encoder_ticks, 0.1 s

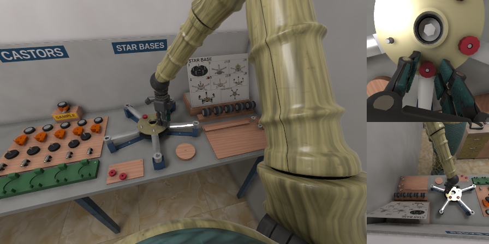R joints 139 13 15 106 -32 -39 160, 730 -187 92, 0 0 -100, 75 -66 0, 39. Torso joints 577. Base. Head -24 42. Camera 127 -35 624, 68 -30 -66, -40 -91 0
3626,2194,2220,3255,1686,1602,3868,39,577,0,0,2048,1776,2521

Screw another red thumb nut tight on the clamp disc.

3627,2192,2218,3255,1689,1602,3875,39,577,0,0,2048,1778,2521
